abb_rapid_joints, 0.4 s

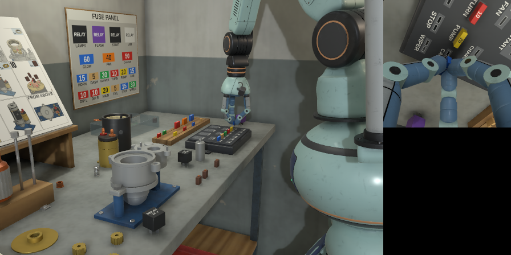R joints 36 28 125 12 21 -48, 306 -235 58, 1 -1 -100, 100 1 1, 0, tips 0 -9 145, 4 6 143, -5 6 144. Torso joints 282. Base. Camera -36 836 329, 41 -88 -26, -91 -42 0
MoveAbsJ [35.6,27.8,124.7,12.5,21.0,-47.6], vmax, fine, tool0;
g_MoveTo 0.0;
Set_thumb [0.0,-9.0,145.0];
Set_index [4.4,5.8,143.5];
Set_middle [-5.3,5.6,143.6];
Set_torso [281.8];
Set_base [0.0,0.0,0.0];

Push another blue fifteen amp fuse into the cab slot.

MoveAbsJ [35.4,29.2,124.4,13.0,20.0,-48.0], vmax, fine, tool0;
g_MoveTo 43.8;
Set_thumb [0.0,23.5,119.4];
Set_index [-28.7,-16.5,105.9];
Set_middle [28.6,-17.0,105.3];
